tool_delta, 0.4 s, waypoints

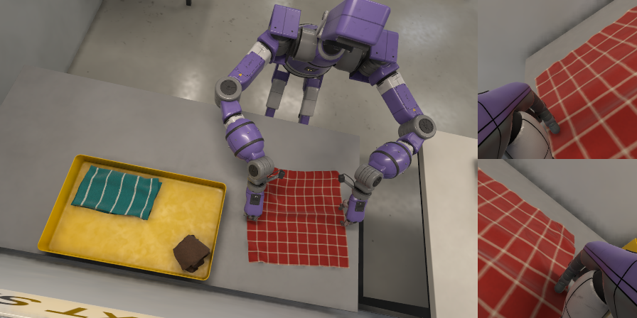R 182 1065 207, 0 100 1, -9 1 -100, 24, tips 15 19 124, 15 74 125, 6 44 75, -10 40 66. L 537 1066 194, 0 100 2, 2 -2 100, 24, tips 15 -20 124, 15 -74 125, 6 -43 74, -10 -40 66. Base. Camera 1882, 11 93 36, 99 -12 0

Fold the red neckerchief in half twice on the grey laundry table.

R500499506500500500498t500502500i500499500m500500500r500500500 L500500505500500500498t500497500i499501501m500500501r500500501 B500500500
